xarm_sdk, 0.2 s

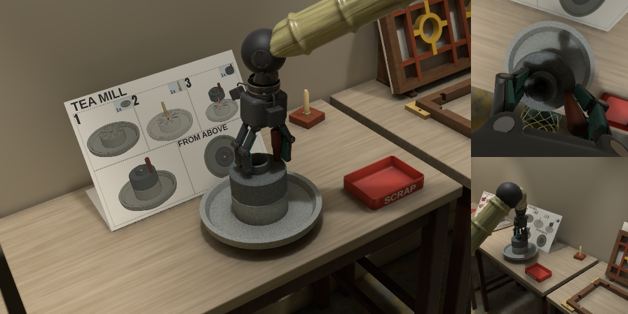R 765 -111 159, 2 9 -100, -20 -97 -9, 81. Camera -40 592 858, 66 -52 -54, -66 -74 -9
arm.set_servo_cartesian([765.3, -111.1, 159.3, -174.8, 0.0, -11.8])
arm.set_gripper_position(617)

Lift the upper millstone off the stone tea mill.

arm.set_servo_cartesian([765.2, -111.2, 161.5, -175.3, 0.0, -11.9])
arm.set_gripper_position(543)
